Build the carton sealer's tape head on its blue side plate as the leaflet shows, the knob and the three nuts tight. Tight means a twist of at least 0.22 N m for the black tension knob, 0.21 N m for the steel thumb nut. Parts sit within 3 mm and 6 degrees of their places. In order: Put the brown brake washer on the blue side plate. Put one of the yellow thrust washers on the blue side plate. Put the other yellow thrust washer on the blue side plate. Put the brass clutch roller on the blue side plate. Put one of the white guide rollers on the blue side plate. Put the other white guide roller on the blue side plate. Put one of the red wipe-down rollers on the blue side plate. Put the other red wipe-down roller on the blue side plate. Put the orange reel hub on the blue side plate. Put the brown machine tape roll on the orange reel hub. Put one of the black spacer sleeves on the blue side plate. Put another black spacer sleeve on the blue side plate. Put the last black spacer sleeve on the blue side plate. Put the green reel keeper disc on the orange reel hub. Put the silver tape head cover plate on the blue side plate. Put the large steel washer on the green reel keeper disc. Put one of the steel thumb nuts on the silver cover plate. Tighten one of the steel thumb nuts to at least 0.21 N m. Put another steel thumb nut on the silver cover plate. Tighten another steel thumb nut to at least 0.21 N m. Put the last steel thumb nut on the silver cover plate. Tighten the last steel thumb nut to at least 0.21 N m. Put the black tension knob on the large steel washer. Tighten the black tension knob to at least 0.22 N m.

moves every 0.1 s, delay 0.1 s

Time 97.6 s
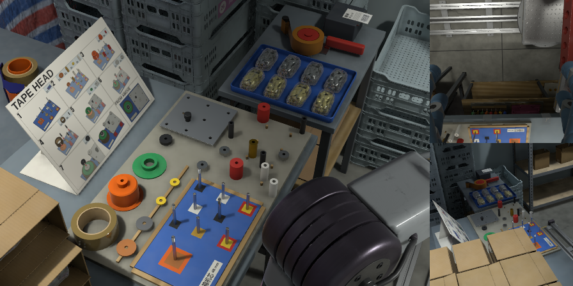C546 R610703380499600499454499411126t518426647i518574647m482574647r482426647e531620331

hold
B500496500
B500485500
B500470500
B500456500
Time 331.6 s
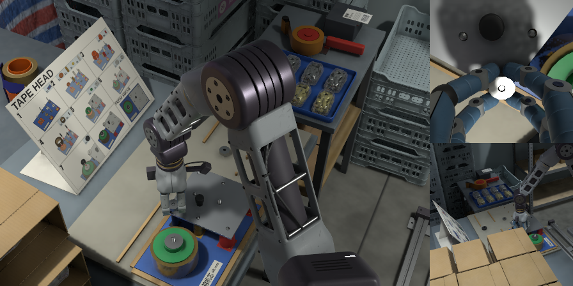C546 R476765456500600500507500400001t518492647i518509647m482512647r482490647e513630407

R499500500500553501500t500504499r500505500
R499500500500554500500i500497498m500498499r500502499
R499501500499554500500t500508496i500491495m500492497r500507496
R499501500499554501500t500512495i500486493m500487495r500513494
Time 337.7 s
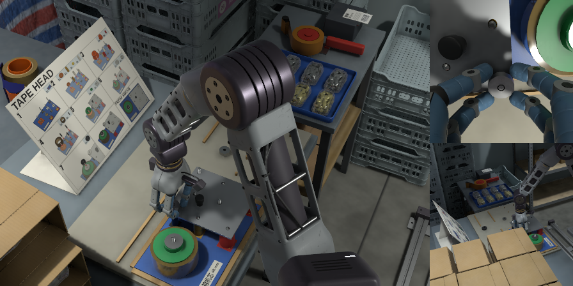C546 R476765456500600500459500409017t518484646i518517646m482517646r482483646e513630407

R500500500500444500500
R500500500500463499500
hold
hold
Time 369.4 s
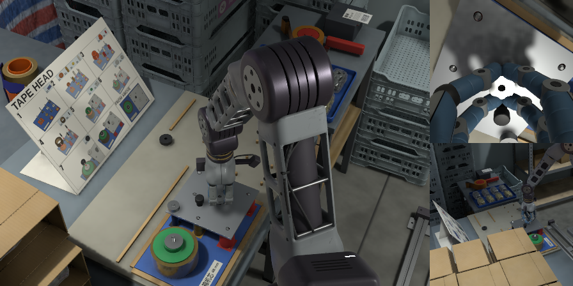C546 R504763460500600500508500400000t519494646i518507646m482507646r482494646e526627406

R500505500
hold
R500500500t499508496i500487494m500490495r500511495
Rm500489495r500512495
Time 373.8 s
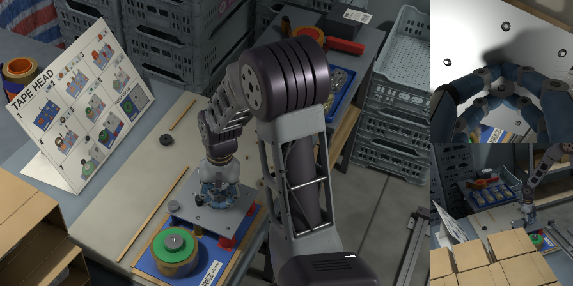C546 R504765460500600500600500494000t519494646i518507646m482507646r482494646e526627407

R500489500500491500500t499490500i500510500m500509500r500489500
R500486500500481500500t500492500i500509500m500509501r500490501
R500491500500465500500t500497500m500504501r500495501
R500497500500451499500i500501501m500501501r500499501
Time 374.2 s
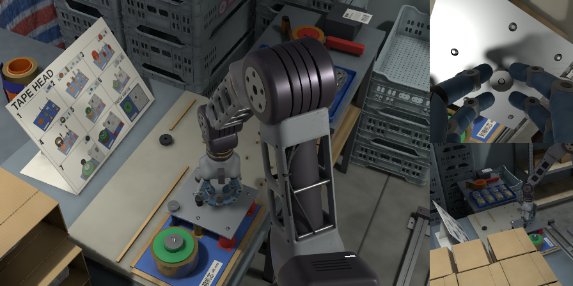C546 R504760460500600500599500514018t518483646i518517646m482517646r482483646e527626404

R500500500500444499500t500501500r500501500
R500500500500443500500m500499500
R500500500500443500500i500499500
R500500500500442499500
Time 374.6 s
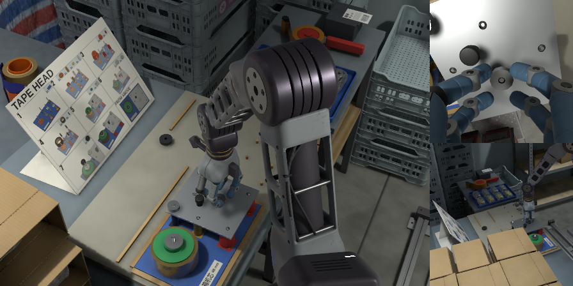C546 R504760460500600500560500580018t518483646i518517647m482517647r482483647e527626403

R500500499500442499500
R500500500500442500500
R500500500500442500500
R500500500500442499500
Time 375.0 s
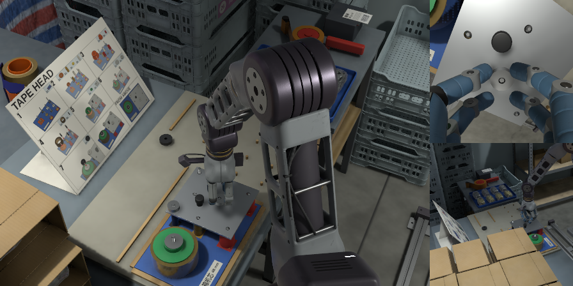C546 R504760460500600500482500598018t518483646i518517647m482517647r482483646e527626403

R500500500500442499500
R500500500500442500500
R500501500500442500500
R500500500500442499500
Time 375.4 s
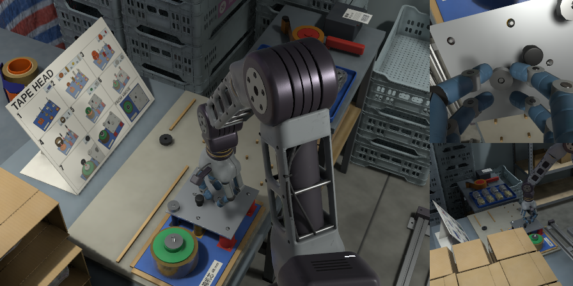C546 R504760460500600500415500553018t518483646i518517647m482517647r482483646e527626403

R500500500500442499500
R500500500500442499500
R500500500500442500500
R500500500500442500500
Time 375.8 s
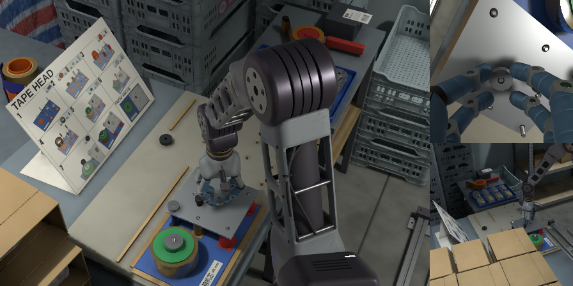C546 R504760460500600500404500474018t518483646i518517647m482517647r482483646e527626403

R500500500500443499500
R500500500500443499500
R500500500500442499500
R500501500500444500500
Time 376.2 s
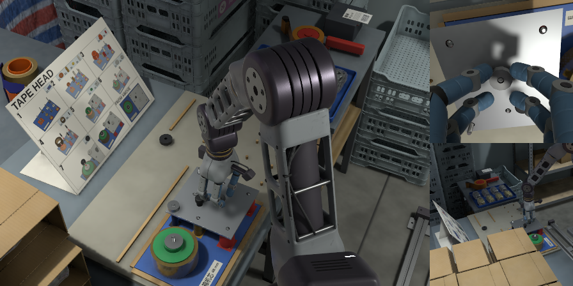C546 R504760460500600500454500411018t518483646i518517647m482517647r482483646e527626403

R500503500500456500500
R500506500500472500500
R500507500500486500500
R500507500
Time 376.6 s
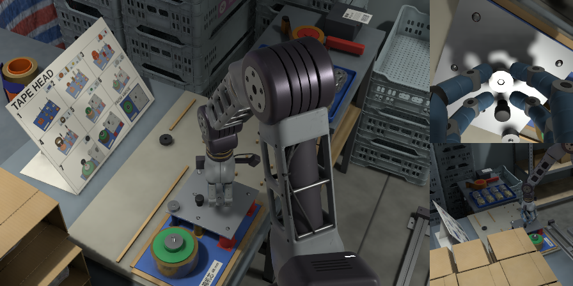C546 R504762460500600500507500400018t518483646i518517647m482517647r482483646e527626404

R500504500
R500502500
hold
hold
R500500500500501500500t500502500i500496499m500496500r500503500
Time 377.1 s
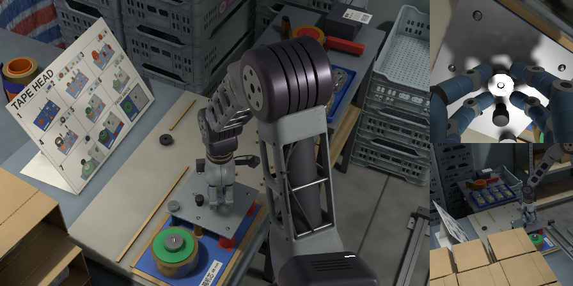C546 R504764460500600500509500400018t518483646i518517647m482517647r482483646e526627406

R500500500500502500500t500504500i500494499m500495500r500505500
R500500500500503500500i500494500m500495500
R500500500500504500500t500504500i500495500m500495500r500505500
R500500500500506500500t500504500i500496500m500495500r500505500
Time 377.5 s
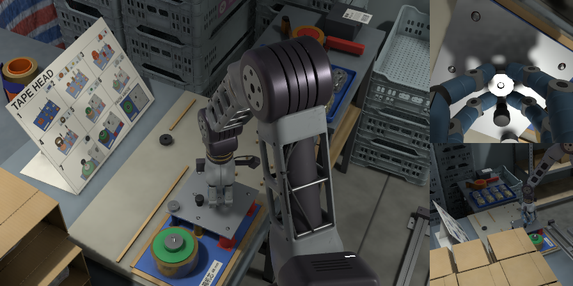C546 R504764460500600500505500400009t518487646i518512647m482512647r482487646e526627406

R500500500500509500500i500495500m500495500r500505500
R500500500500516500500t500504500i500495500m500495500r500505500
R500500500500525500500t500504501i500494500m500495500r500506500
R500500500500537500500t500505500
